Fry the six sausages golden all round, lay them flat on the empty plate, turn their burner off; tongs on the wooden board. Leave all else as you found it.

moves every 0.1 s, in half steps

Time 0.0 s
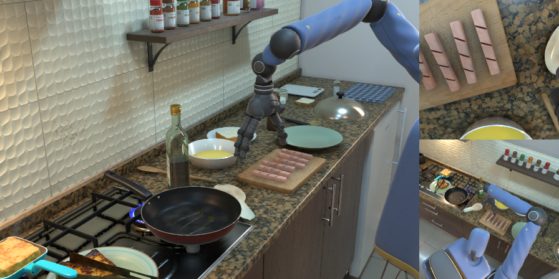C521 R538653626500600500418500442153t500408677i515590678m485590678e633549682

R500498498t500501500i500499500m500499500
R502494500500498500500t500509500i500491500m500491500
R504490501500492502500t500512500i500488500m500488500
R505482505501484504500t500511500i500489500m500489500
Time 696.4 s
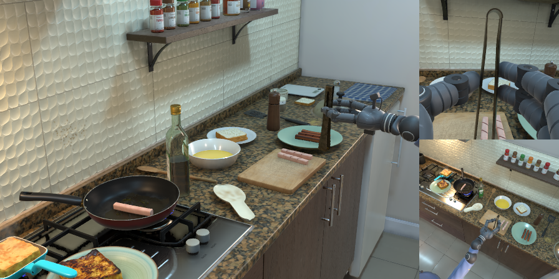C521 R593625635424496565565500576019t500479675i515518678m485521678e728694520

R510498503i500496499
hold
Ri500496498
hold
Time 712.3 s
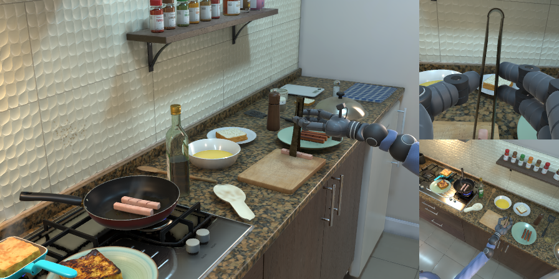C521 R575642666418496558558500582019t500478675i515519677m485520677e712690539

hold
Rt500503499i500499500
Rt500507498i500496499m500495499
Rt500512496i500492498m500491498
Rt500511496m500491497
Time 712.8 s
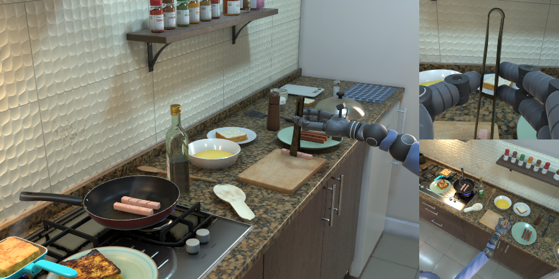C521 R575642666419496558558500582016t500480675i515518677m485520677e712690539

Rt500510496i500492497m500491497
Rt500510497i500492498m500491497
hold
hold
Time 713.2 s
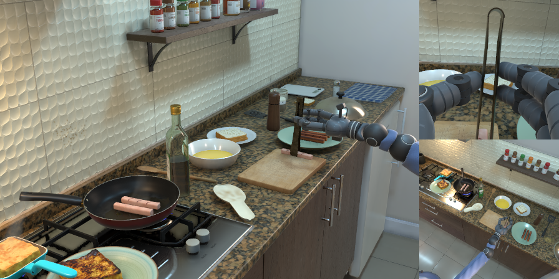C521 R575642666419496558558500582015t500481675i515518677m485519677e712690539

R503492496
R503482496
R500464498
R500446498
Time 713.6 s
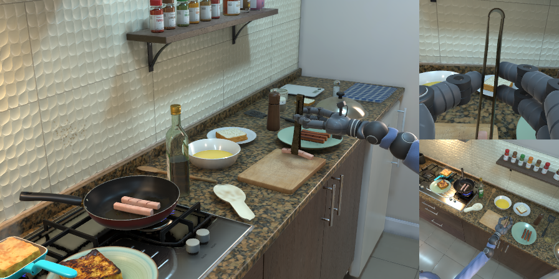C521 R575639666419496558558500582015t500481675i515518677m485519677e711690540

R501444496
R503456496
R500472498
R500488498
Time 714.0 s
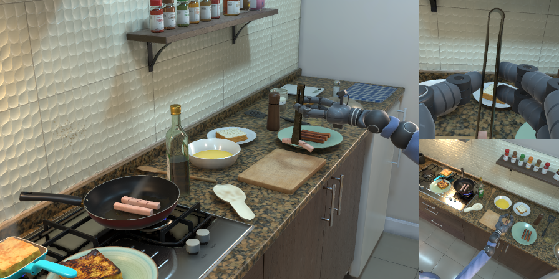C521 R575631666419496558558500581015t500481675i515518677m485519677e710688544

Ri500491496
R503496496502500502500
hold
R501496496
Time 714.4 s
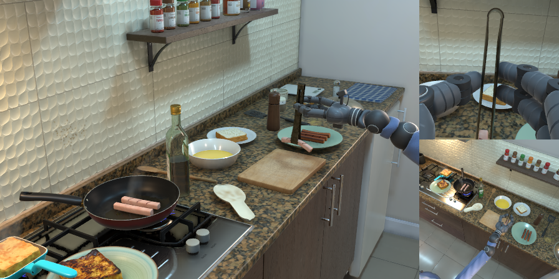C521 R575631666419495558558500582015t500481676i515517677m485519677e710688543

hold
hold
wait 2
R492492487
R478488471498498498500
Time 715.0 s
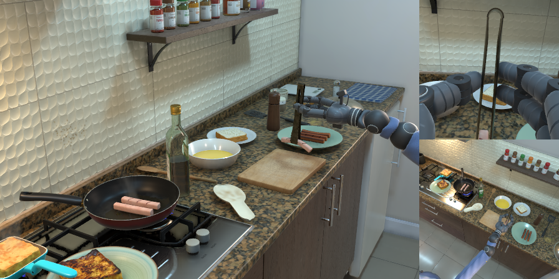C521 R575631666419495558558500581015t500481676i515517677m485519677e710688543

R459482448497498495500
R445478430497498495500e469506490
R435476418499498496500e462508485
R431474416499498496500e456508484
